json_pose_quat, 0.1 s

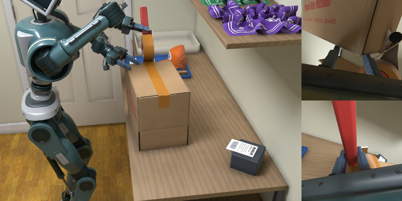R 496 37 1220, 93 -21 -30, 0 -82 57, 25. L 405 -76 1096, 68 -68 -25, 71 71 -1, 56. Base. Camera 172 -1568 1828, 18 83 -53, 98 -22 -1
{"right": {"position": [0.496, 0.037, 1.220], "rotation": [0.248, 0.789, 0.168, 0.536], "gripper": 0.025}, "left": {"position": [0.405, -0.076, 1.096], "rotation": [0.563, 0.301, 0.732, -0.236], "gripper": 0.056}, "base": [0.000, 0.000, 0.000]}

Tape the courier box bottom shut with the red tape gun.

{"right": {"position": [0.499, 0.047, 1.226], "rotation": [0.262, 0.789, 0.172, 0.529], "gripper": 0.001}, "left": {"position": [0.407, -0.077, 1.077], "rotation": [0.538, 0.304, 0.752, -0.230]}}
